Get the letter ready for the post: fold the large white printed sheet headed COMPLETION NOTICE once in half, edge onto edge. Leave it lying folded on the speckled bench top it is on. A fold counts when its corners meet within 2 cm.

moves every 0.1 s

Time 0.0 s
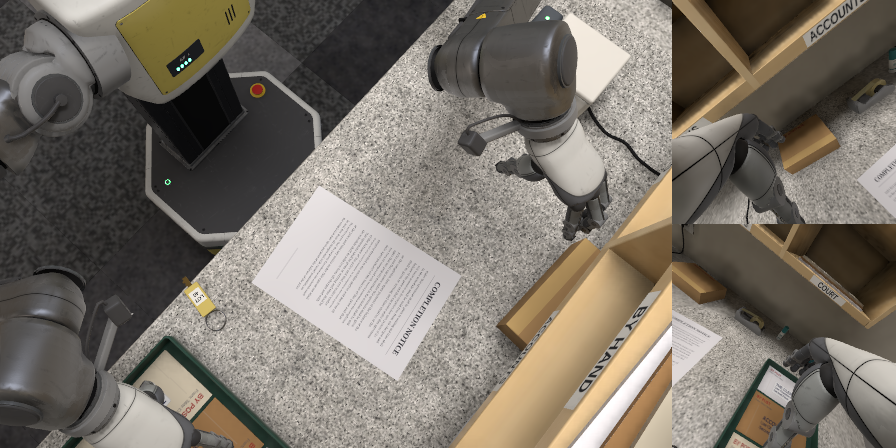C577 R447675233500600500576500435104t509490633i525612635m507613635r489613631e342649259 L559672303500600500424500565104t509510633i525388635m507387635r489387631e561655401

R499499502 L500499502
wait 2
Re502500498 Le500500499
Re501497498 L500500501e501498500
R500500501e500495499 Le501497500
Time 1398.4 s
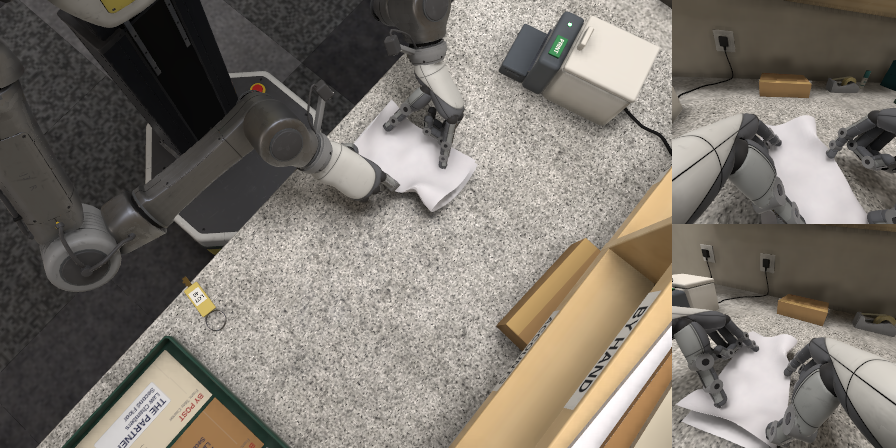C577 R509726331528590534576501435048t511507634i516596636m507547580r489544572e397696290 L528727343464579450417497556071t509509633i516390635m507453580r489456571e539667467

R498512499t500499500
R498509500i500499500
R499507500e500499498
R499504500e501498497
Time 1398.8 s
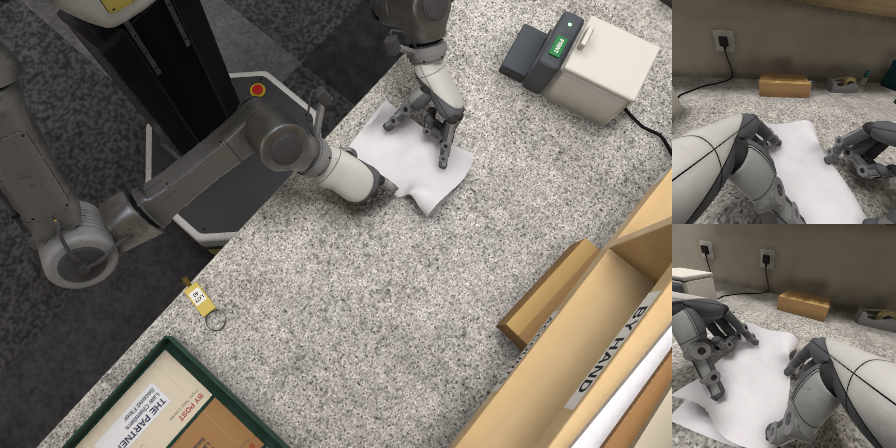C577 R508730331528590534576501435049t511506634i517596636m507547580r489544572e396696291 L528727343464579450417497556071t509509633i516390635m507453580r489456571e539667467

Re501499499
Rt500503501i499498500
Rt500504500i500497500r500500499
Rt500509500i500493500m500500497r500500497 Lt500501500
Rt501513500i501489500
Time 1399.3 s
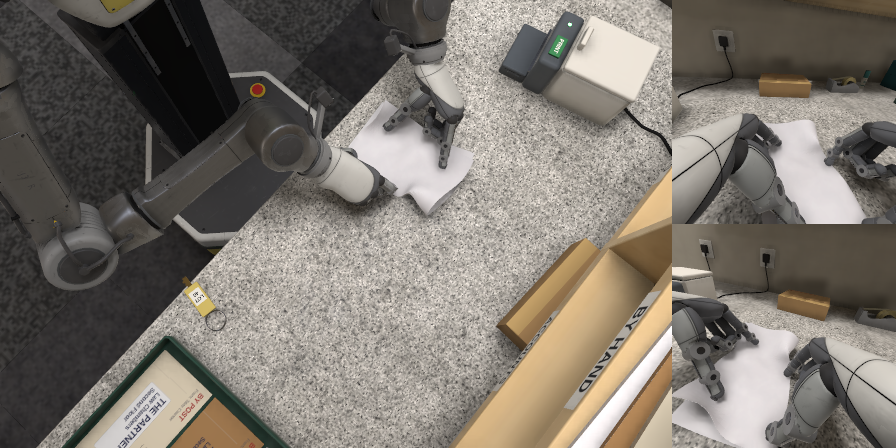C577 R508730331527590534576502435047t511507634i516593636m507547579r489544570e396696290 L528727343464579450417497556071t509509633i516390635m507453580r489456571e539667467

R499502499t501514500i501489500m500500496r500500497
Rt501515499i500491499m500500497r500500497
Rt501514499i500491499m500500497r500500497
Rt501510499i500494499m500500497r500500497
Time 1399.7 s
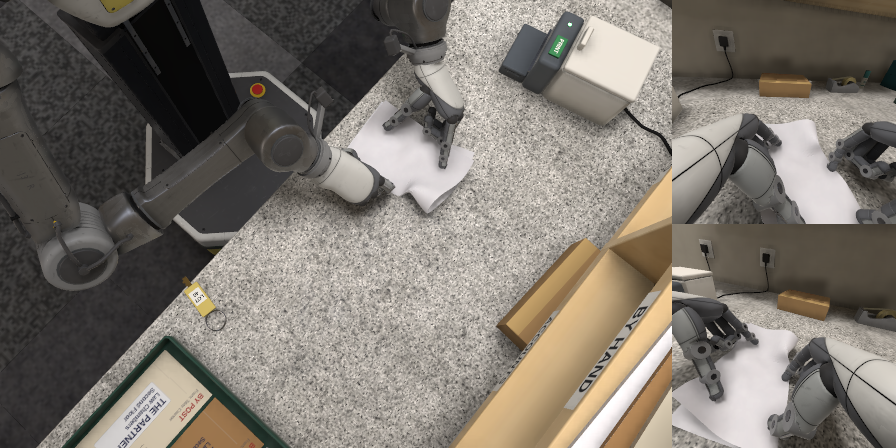C577 R508730331527590535576502435034t513516634i517583635m507547575r489544566e396696290 L528727343464579450417497556072t509510633i516390635m507453580r489456571e539667467

Rt501512499i500492499m500500497r500501497
Rt501512499m500500497r500501497
R499502499499500500500t501513498i500491499m500500497r500501497
Rt501514498i500491499m500500497 Lt500499500
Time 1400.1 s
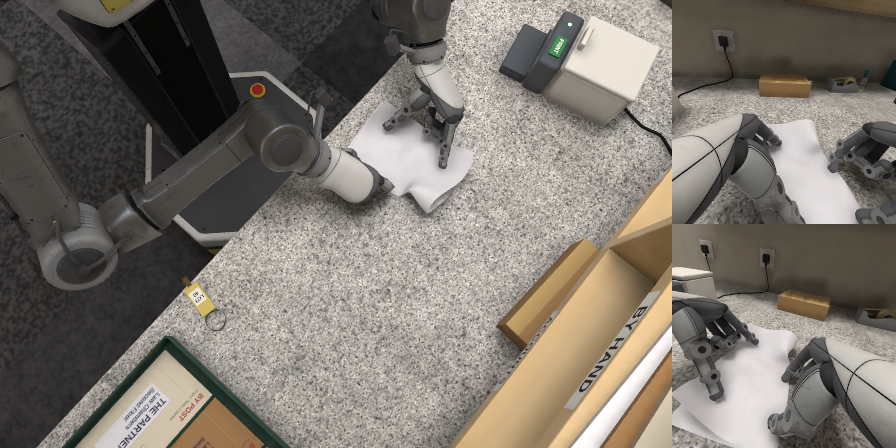C577 R508730331527590534576502435032t513517634i517581635m507547571r489545562e396696290 L528727343464579450417497556072t509510633i516390635m507453580r489456571e539667467

Rt501514498m500501497r500501498
R499502499499500499500t501513499i500493499
Rt500510499i500494499r500502499
Rt500509499
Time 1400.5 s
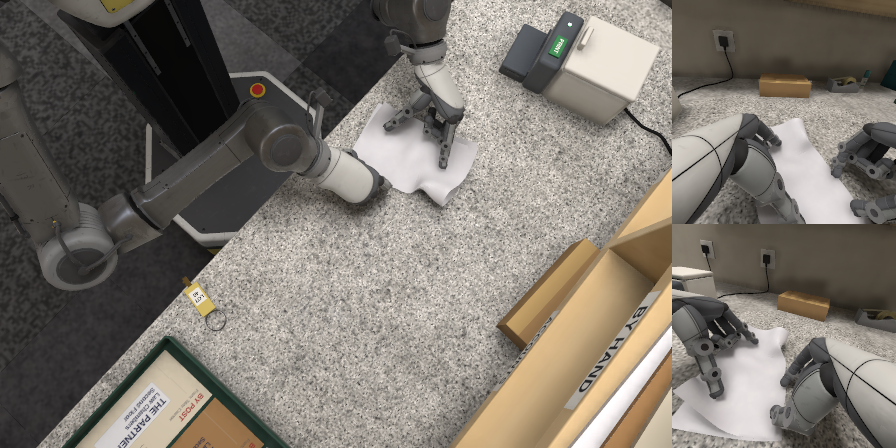C577 R508730331528590534576501435016t515528633i517571634m507548568r489546560e396696290 L528727343464579450417497556071t509508633i516390635m507453580r489456571e539667467

Rt500509499i500495500
Rt500508499i501496500
Rt500506499 Lt500502499
Rt500503500i500499500r500499500 Lt499504498
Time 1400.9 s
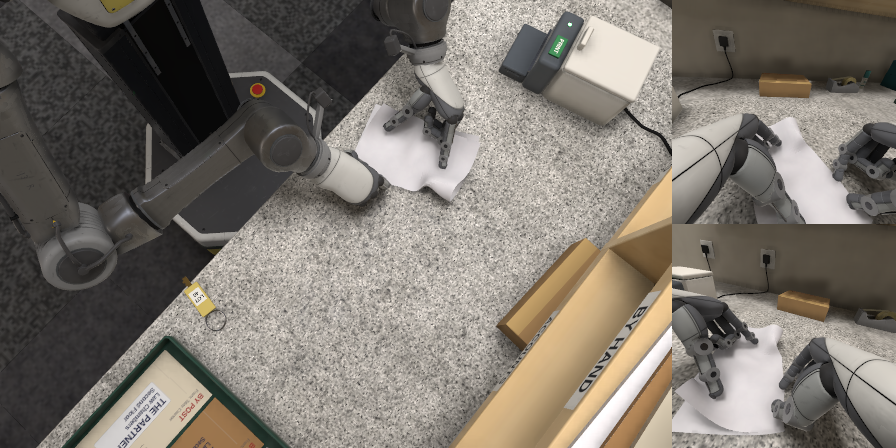C577 R508730331528590533576501435008t516534633i518567634m507548568r489547560e396696290 L528727343464579450417497556071t509509633i516390635m507453580r489456571e539667467

Rt499501500i499501500m500500501r500499502 Lt499506498
Rt499500501i499502501m500500503r500499503 L499499500t499506498
Rm500499504r500499504
Rt499499501i499502501m500499505r500499504 Lt500502499
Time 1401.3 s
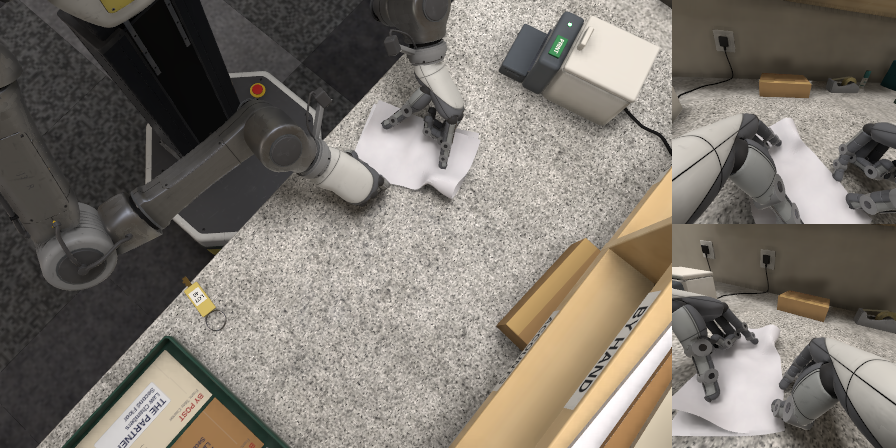C577 R508730331528590533576500435007t516534633i517568634m507548571r489546563e396696290 L528727343464579450417497556076t508514631i516390635m507453580r489456571e539667467

Rm500499504r500499503
R499501500t500499500m500500504r500499503
R499497500
R498493500m500500502r500499502
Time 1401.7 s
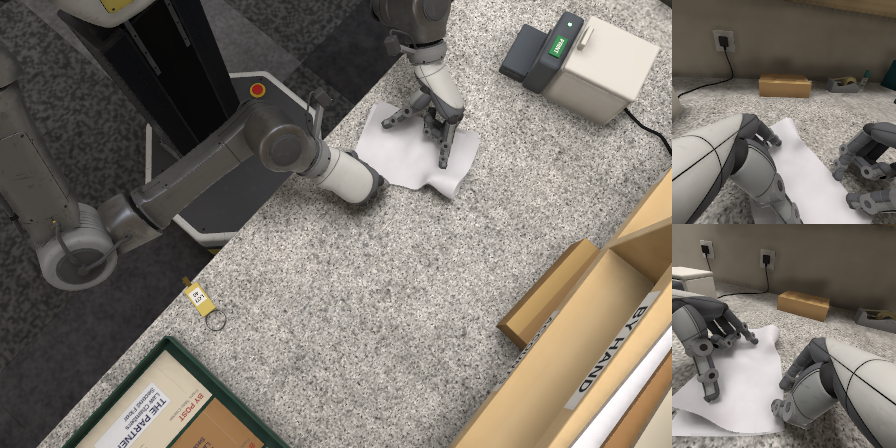C577 R508730331528590533576501435008t516534633i517569635m507547575r489544567e396696290 L528727343464579450417497556077t508514631i516390635m507453580r489456571e539667467

R499488499m500500502 Lt500499500
R498486499t500499500r500500501 Lt500496502
R498485499501500499500t499492501i500507501m500500502r500500501 Lt500495503
R497485496502500499500t497482501i500517501m500500502r500500502 L498498500
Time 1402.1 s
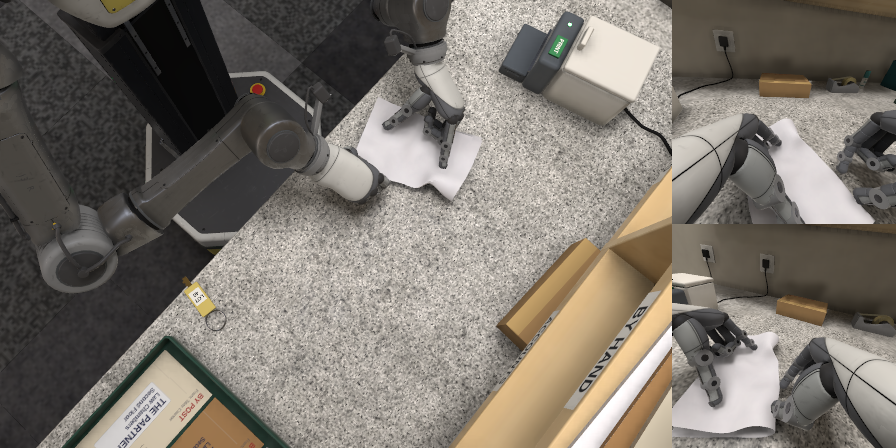C577 R508725330528590534576500435012t515531634i516572635m507547577r489544569e396695289 L528727343464579450417497556073t509511633i516390635m507453580r489456571e539667467

R494482490503500498500t496477500i500521500m500500502r500500503 L498495499
R492480483504500497500i500516499m500501502e489489482 L498491498
R491481477504500497500 L497488497
R492484475504500497500t501503500i500497500 L496488497
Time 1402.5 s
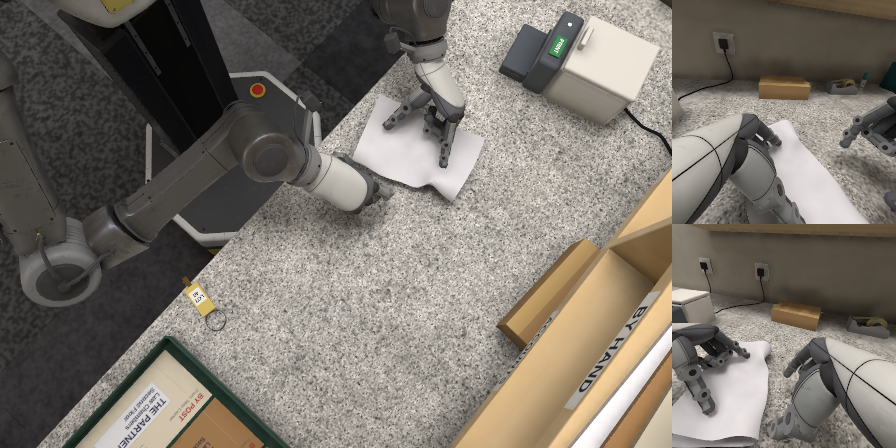C577 R506717324531587538576501435045t512509634i516593635m507547580r489544572e392691283 L527724342464579450417497556072t509509633i516390635m507453580r489456571e540666466

R495489476504500497500t500501500i500498500 L497488498
R500494478505500497500t500497500i500502500 L497488498
R506498478505500497500t499492500i500508500 L497487498
R510499478505500497500t499490500i500510500 L497487498
